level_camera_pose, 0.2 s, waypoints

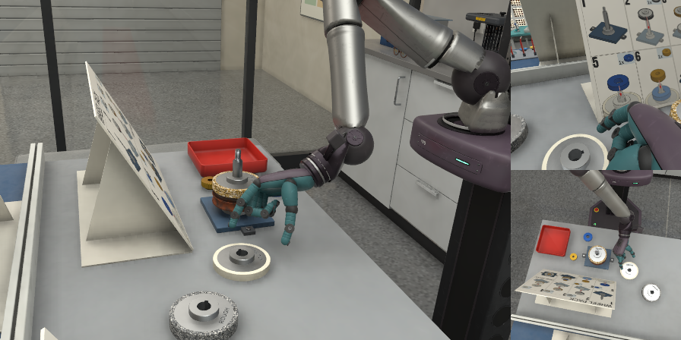R 28 449 794, -28 75 -60, -95 -14 27, 57, tips 15 -2 125, 15 96 125, 6 43 72, -10 40 62, -22 40 56. Base. Camera 504, 2 39 92, 100 -5 0
R507612449472575440405486527057t500500500i500500500m500500500r500500500l500500500 B500500500

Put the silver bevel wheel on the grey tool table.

R512604460471575440405486529057m500501502r500500501l501499503
